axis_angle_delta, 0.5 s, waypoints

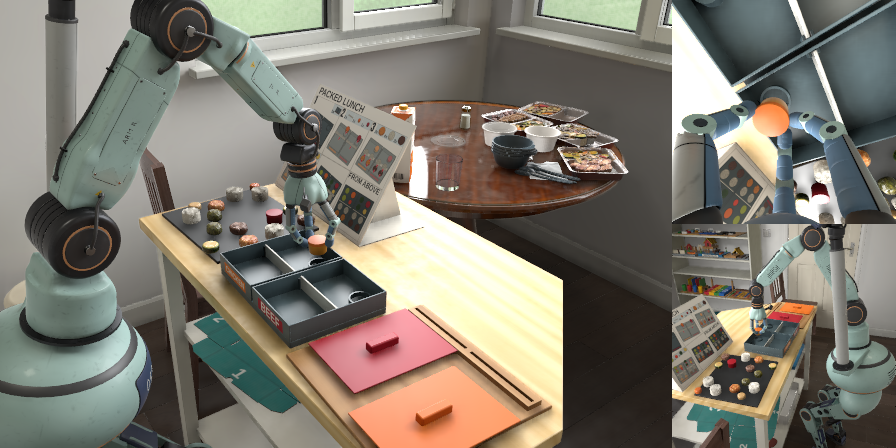R 390 212 82, 8 -5 -100, -79 61 -9, 30, tips 0 -43 147, 12 7 148, -10 7 147. Base. Camera 196 -1033 752, 18 88 -45, 98 -20 0

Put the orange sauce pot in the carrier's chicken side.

position: 0.2 -0.1 -2.7; rotation: -0.93 -0.36 -0.01 1.0; gripper: 1.5; thumb: 0.0 0.9 -0.1; index: -0.4 -0.5 -0.3; middle: 0.4 -0.5 -0.3
base: 0.0 0.0 0.0
